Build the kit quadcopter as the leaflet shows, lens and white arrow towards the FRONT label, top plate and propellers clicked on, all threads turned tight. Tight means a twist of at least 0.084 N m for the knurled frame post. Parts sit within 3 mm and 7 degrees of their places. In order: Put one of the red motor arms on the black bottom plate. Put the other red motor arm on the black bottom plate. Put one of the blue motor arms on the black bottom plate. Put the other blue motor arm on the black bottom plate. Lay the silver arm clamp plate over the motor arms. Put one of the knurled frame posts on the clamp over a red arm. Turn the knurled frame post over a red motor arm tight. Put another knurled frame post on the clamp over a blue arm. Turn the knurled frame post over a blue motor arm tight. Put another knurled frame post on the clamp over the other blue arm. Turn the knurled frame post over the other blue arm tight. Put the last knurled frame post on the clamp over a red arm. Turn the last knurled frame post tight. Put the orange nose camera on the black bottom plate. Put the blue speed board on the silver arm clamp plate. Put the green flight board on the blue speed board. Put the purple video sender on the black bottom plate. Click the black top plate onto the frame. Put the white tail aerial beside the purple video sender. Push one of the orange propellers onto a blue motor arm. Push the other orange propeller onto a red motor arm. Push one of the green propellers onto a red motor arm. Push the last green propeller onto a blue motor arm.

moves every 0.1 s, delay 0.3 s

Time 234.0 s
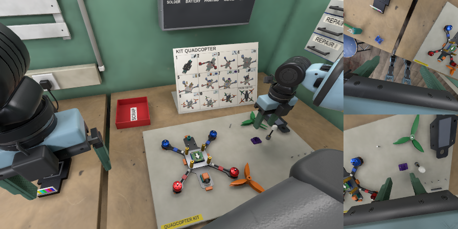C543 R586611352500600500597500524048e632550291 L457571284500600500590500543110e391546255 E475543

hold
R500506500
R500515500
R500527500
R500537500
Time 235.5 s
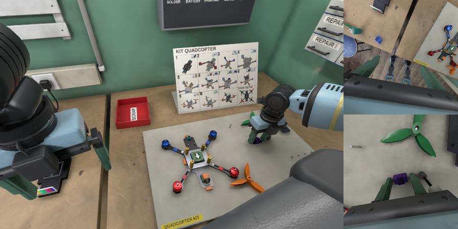C543 R587634352500600500597500524048e630556293 L457571284500600500590500543110e391546255 E475543

R500500500500500500490
R500500500500500500490
R500500500500500500490
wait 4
R499491500
R495482500
R481476499
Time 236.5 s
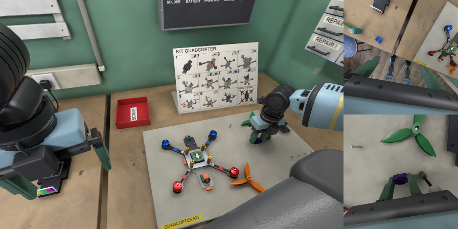C543 R587634352500600500597500524034e630556293 L457571284500600500590500543110e391546255 E475543

R465476497e492503511
R455481496
R450488496
R448494496
R448497496
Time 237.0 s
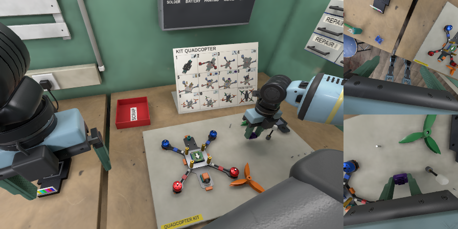C543 R574623351500600500597500524034e628557297 L457571283500600500590500543110e391546255 E475543

R448499495
R447501495
R447502495
R448504495
R450507496e462514517
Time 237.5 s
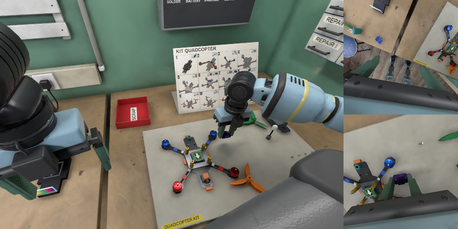C543 R546621349500600500597500524034e612568309 L457571283500600500590500543110e391546255 E475543

R455511496e463511514
R469514497
R484515498
R495510500
R499503500
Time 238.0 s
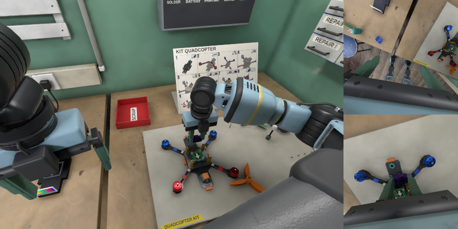C543 R522626347501600500597499524034e593576318 L457571284500600500590500543110e392546255 E475543

hold
hold
R500501500
R500502500
R500504500
R500506500
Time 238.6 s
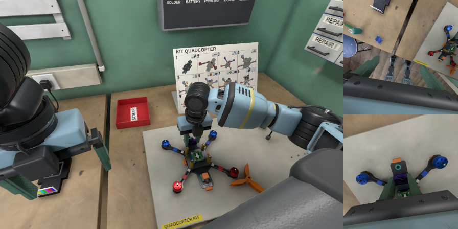C543 R520628347500600500597500524034e592577318 L457571284500600500590500543110e391546255 E475543

R500507500
R500506500
R500506499
R500506499
R500505500
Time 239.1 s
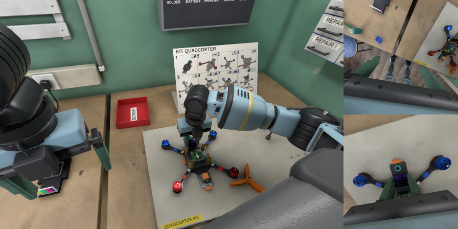C543 R521631347500600500597500524034e591578317 L457571284500600500590500543110e391546255 E475543

R500502500
hold
hold
R500500500500500500510
hold
hold
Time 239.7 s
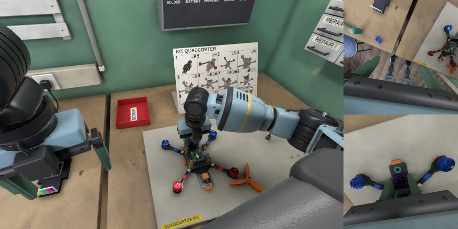C543 R520633347500600500597500524034e591579317 L456571284500600500590500543110e391546255 E475543

hold
R500495500
R500485500
R508475503
R521469508
R534470512500500500540
